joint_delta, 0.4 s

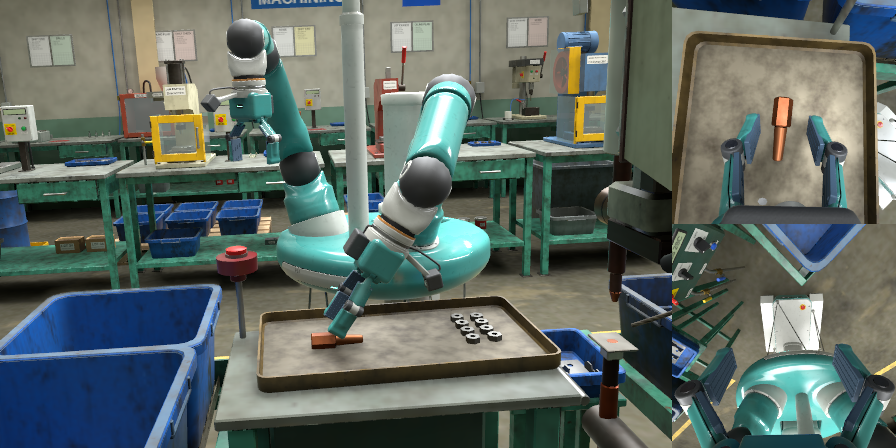R joints -42 35 72 -15 86 45, 436 53 232, 0 0 -100, 0 -100 0, 96. L joints 30 40 68 20 54 -85, 611 412 45, 41 -39 -83, -68 -74 1, 50. Torso joints 538. Camera 1249 988 380, -73 -65 -22, -66 75 -4

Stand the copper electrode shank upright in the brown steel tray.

R500500501500500500500 L502491500500508494499
